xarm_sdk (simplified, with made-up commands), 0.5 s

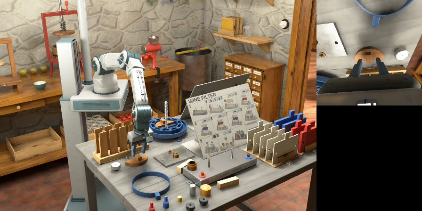R 296 -576 56, -15 22 -96, -83 -56 0, 42. Base. Camera 452 -2073 882, -4 93 -37, 100 3 -2
arm.set_servo_cartesian([296.5, -575.9, 56.5, -180.0, 15.3, -55.9])
arm.set_gripper_position(326)
base.move(0.0, 0.0, 0.0)

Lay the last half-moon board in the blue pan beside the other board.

arm.set_servo_cartesian([297.3, -575.4, 28.3, -179.9, 15.2, -55.9])
